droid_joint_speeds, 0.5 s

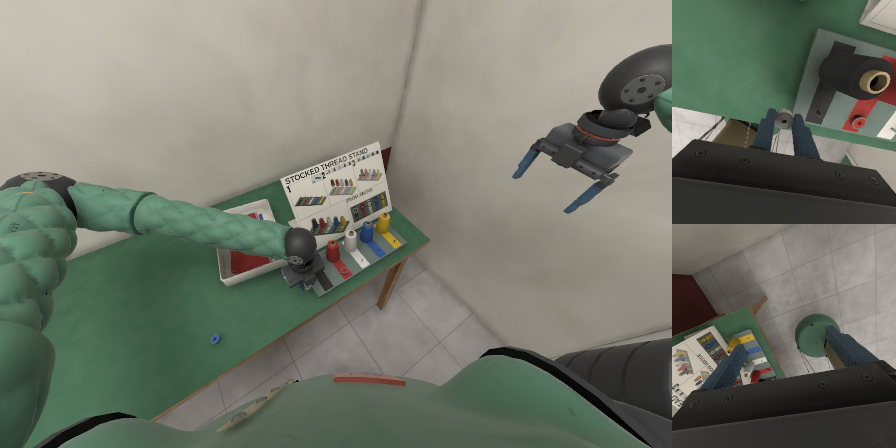R joints 94 99 -82 136 98 -98 110, 443 -516 412, 0 0 -100, -95 -30 0, 110. L joints 78 33 -112 132 63 -77 -51, 453 32 83, 0 1 -100, 43 -90 -1, 24. Torso joints 791. Base. Head -8 50. Camera 136 -15 745, 63 -9 -77, -14 -99 0

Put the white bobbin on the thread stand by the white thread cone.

[0.00, 0.00, 0.00, 0.01, 0.00, 0.00, 0.01, 0.00, -0.01, -0.39, 0.13, -0.36, 0.17, -0.03, -0.01, 0.84, 0.001, 0.000, 0.000, 0.000, 0.00, 0.00]
